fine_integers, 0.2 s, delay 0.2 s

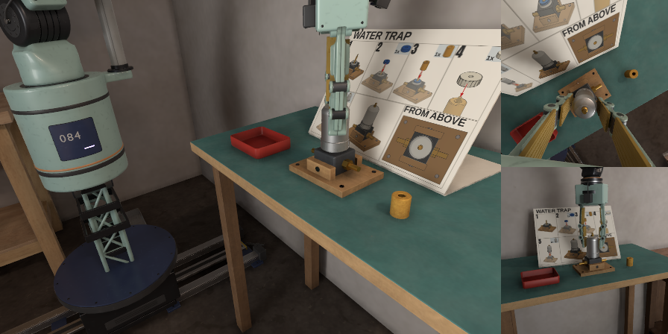R 800 443 128, 0 0 -100, 77 -64 0, 62. Camera 1244 -16 330, -78 45 -43, 53 84 -9
80030,44264,12841,28439,13317,-42,6205

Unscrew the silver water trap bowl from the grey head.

80039,44276,12847,23542,20774,-29,4341
